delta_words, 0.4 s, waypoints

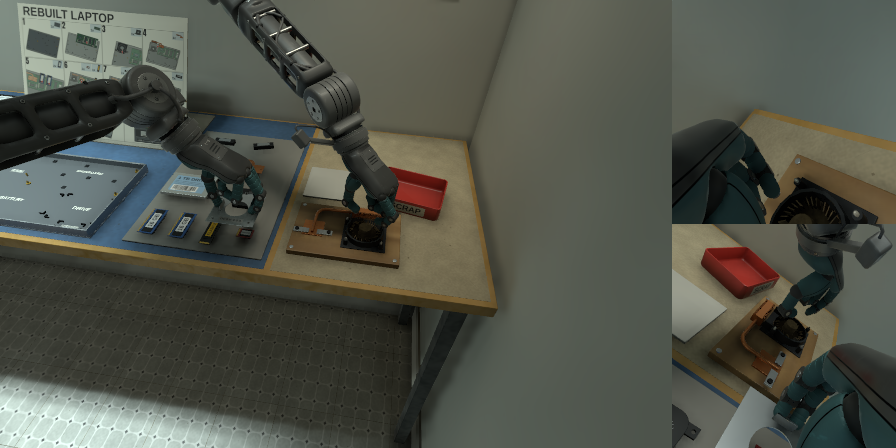R -165 453 527, 1 100 -1, 99 -1 -15, 49, tips 15 15 124, 24 79 125, 6 79 125, -10 42 56. L 77 481 523, 0 100 0, -78 0 62, 21, tips 17 -22 106, 17 -72 108, 6 -43 75, -10 -40 66. Base. Camera 533, 3 69 73, 100 -4 0

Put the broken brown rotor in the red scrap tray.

R right 1 tipright 1 close 14t504544485i498476495m499477493r500499500 L right 1 down 27 near 1 tipaway 0 close 1t500500500i501500499r500500500 B500500500
